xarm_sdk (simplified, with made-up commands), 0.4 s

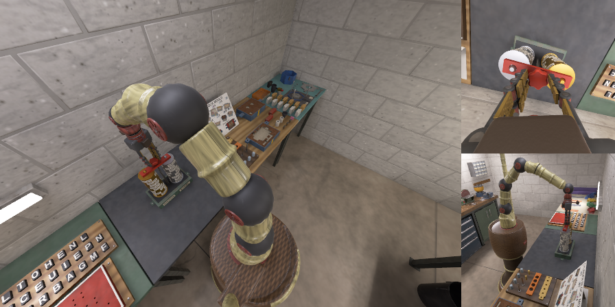R 625 37 324, 0 0 -100, -30 95 0, 42. Base. Camera 25 134 961, 40 -48 -79, -77 -64 0
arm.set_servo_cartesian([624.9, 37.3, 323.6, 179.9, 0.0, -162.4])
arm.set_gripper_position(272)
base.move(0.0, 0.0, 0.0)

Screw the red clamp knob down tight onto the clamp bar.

arm.set_servo_cartesian([624.8, 37.0, 320.2, 179.7, -0.3, -162.4])
arm.set_gripper_position(351)
